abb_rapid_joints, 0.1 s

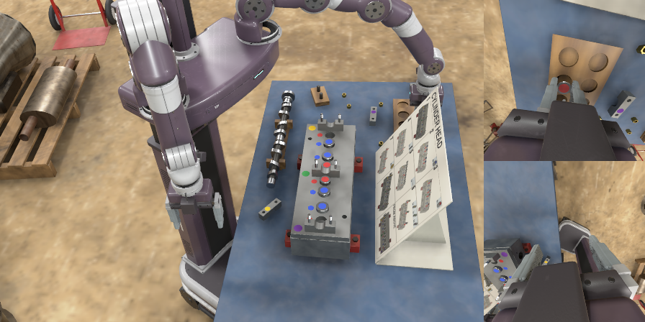R joints 33 18 37 119 1 6 18, 283 -333 231, 1 0 -100, -79 -61 0, 94. L joints 37 87 7 52 0 34 -97, 453 490 39, 0 0 -100, -87 -50 0, 28. Torso joints 902. Base. Camera 975 -797 1196, -53 49 -69, 75 65 -12
T_ROB_R: MoveAbsJ [33.2,18.0,36.7,119.0,1.3,5.8,18.0], vmax, fine, tool0;
T_ROB_R: g_MoveTo 94.0;
T_ROB_L: MoveAbsJ [37.5,86.9,6.9,52.4,-0.2,33.9,-97.3], vmax, fine, tool0;
T_ROB_L: g_MoveTo 27.7;
Set_torso [902.5];
Set_base [0.0,0.0,0.0];

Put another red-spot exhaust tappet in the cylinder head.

T_ROB_R: MoveAbsJ [33.3,18.0,36.7,119.0,1.3,5.8,17.9], vmax, fine, tool0;
T_ROB_L: MoveAbsJ [36.9,78.6,9.8,60.3,-0.2,31.2,-96.7], vmax, fine, tool0;
T_ROB_L: g_MoveTo 16.7;
Set_base [0.1,0.0,0.0];
